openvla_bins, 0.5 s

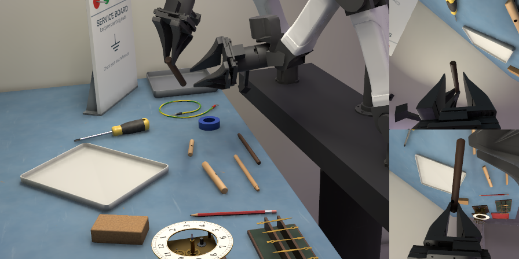R -55 -160 1480, -31 95 -6, 90 27 -33, 15. L 4 -127 1577, -98 19 -10, 21 89 -40, 40. Camera 672, -4 -92 -39

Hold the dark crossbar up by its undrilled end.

128 128 128 128 128 128 35 98 130 122 131 125 127 136
